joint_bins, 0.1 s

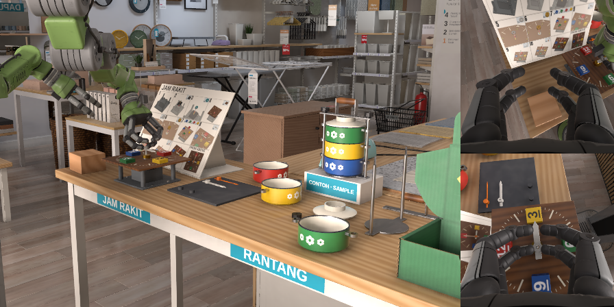R joints -32 40 35 4 27 -137 -81, 523 -46 115, -19 -59 -78, -96 30 0, 9, tips 18 -13 131, 18 12 130, -18 13 131, -18 -13 131. L joints 25 -30 77 60 73 -98 61, 568 236 207, 61 -46 -64, -60 -80 0, 40, tips 18 28 146, 18 -28 146, -18 -28 146, -18 28 146. Torso joints 761. Base. Camera -736 -1157 462, 82 53 -22, 54 -84 0

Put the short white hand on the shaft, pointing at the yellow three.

128 128 125 129 127 130 127 18 128 128 128 128 128 128 128 128 128 128 128 128 128 128 128 128 128 128 128 81 128 128 128 128 128 128 128 128 128 128 128 128 128 128 128 128
